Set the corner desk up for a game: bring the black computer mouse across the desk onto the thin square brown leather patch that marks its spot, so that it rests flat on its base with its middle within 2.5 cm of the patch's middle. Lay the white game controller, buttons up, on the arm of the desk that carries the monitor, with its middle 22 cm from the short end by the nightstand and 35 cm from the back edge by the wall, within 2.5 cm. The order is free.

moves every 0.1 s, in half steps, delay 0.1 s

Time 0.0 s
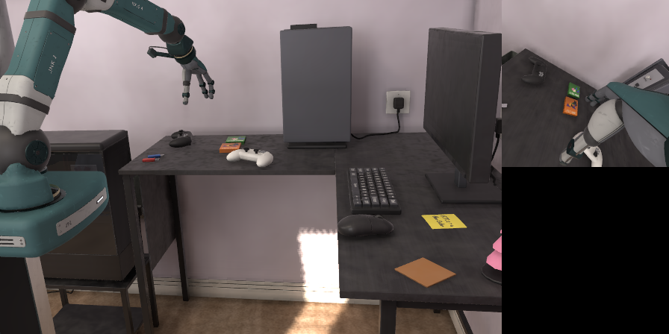C517 R457557614499600500550500587096t515488623i521606624m504606625e404483512

hold
R509502486500504500500
R523508463502510502500
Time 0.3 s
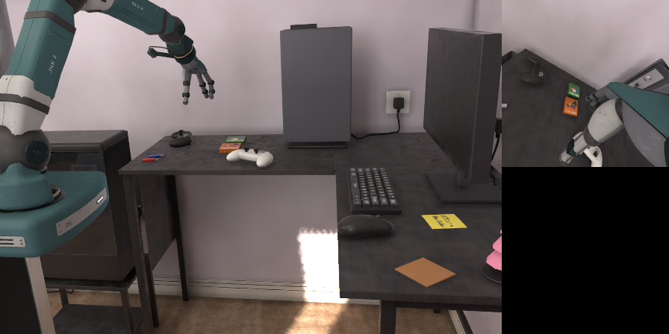C517 R457557613499600500550500586096t515488623i521606624m504606625e404483512

R541512439503518504500
R553514422503522504500
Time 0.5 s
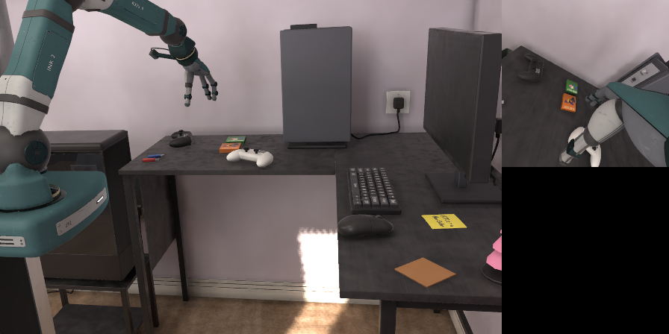C517 R460558609498600501555500584096t515488623i521606624m504606625e404482510

R560518412505526503500
R561518408505530503500
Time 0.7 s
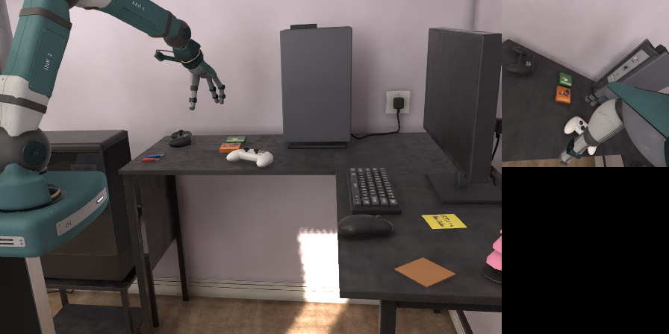C517 R466560600497600503562499579096t515488623i521606624m504606625e404480506

R562518406505530505500
R564518405507532505500
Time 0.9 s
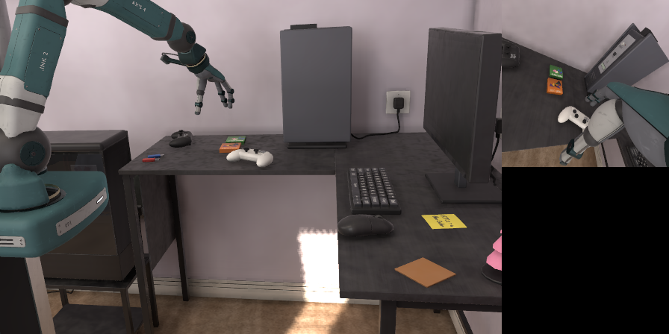C517 R472562591496600506570499571096t515488623i521606624m504606625e404479502

R565518407507532505500
R564518405507534505500
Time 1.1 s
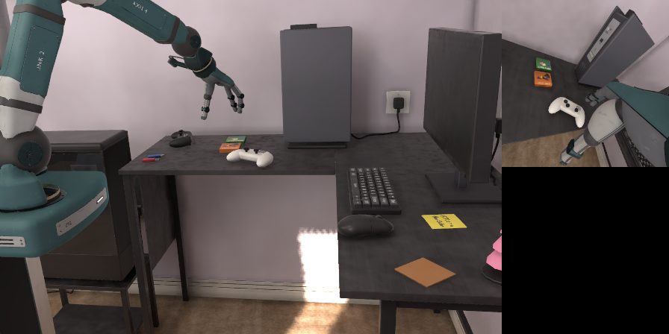C517 R478564581495599509578498562096t515488623i521606624m504606625e404478498

R564520405509534504500
R564518405509534502500
